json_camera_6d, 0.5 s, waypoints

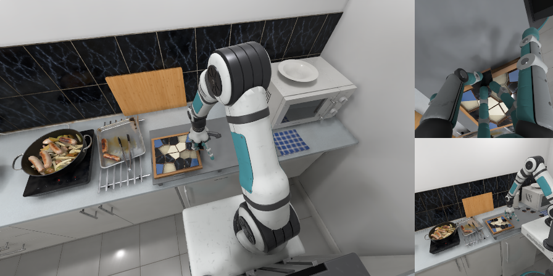R -40 39 927, 0 58 81, -93 29 -20, 21, tips 0 -18 147, 100 -33 140, 11 16 147, -11 15 146, -100 -33 140. Base. Camera 898, 0 -59 -81
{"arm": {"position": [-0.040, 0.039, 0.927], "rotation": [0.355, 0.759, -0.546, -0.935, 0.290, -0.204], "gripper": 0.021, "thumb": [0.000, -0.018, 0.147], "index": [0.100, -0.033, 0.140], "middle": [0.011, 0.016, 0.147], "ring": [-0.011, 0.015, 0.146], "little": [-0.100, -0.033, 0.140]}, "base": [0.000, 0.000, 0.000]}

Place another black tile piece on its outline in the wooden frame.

{"arm": {"position": [-0.078, 0.076, 0.917], "rotation": [0.385, 0.749, -0.540, -0.923, 0.311, -0.227], "gripper": 0.006, "thumb": [0.000, -0.010, 0.143], "index": [0.101, -0.033, 0.139], "middle": [0.007, 0.010, 0.143], "ring": [-0.007, 0.008, 0.143], "little": [-0.101, -0.033, 0.139]}, "base": [0.000, 0.000, 0.000]}
